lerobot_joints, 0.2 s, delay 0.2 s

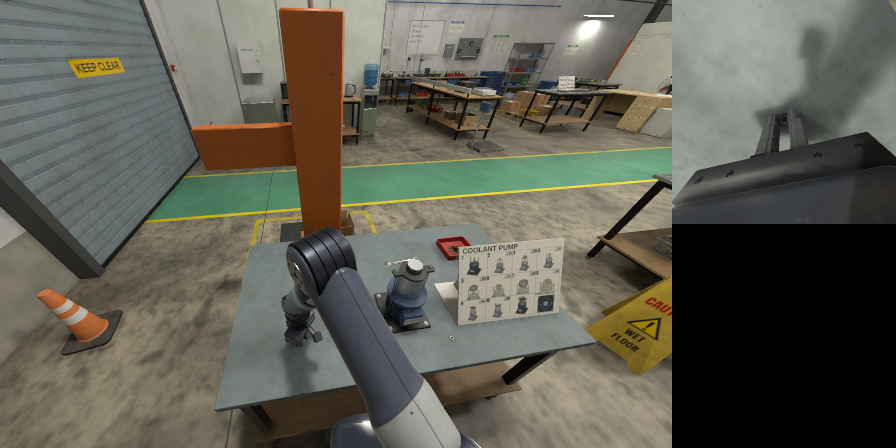R joints -42 61 88 0 31 -26, 392 305 772, 0 0 -100, -93 36 0, 15. Torso joints 541. Base. Camera 27 161 1580, 79 6 -61, 8 -100 0
{"j1.pos": -42.5, "j2.pos": 60.9, "j3.pos": 88.2, "j4.pos": 0.0, "j5.pos": 30.8, "j6.pos": -26.4, "grip.pos": 14, "t1.pos": 541.1, "forward.pos": 0.0, "left.pos": 0.0, "turn_left.pos": 0.0}

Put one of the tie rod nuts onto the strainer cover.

{"j1.pos": -42.3, "j2.pos": 58.9, "j3.pos": 89.0, "j4.pos": 0.0, "j5.pos": 32.1, "j6.pos": -26.5, "grip.pos": 0, "t1.pos": 541.1, "forward.pos": 0.0, "left.pos": 0.1, "turn_left.pos": 0.0}
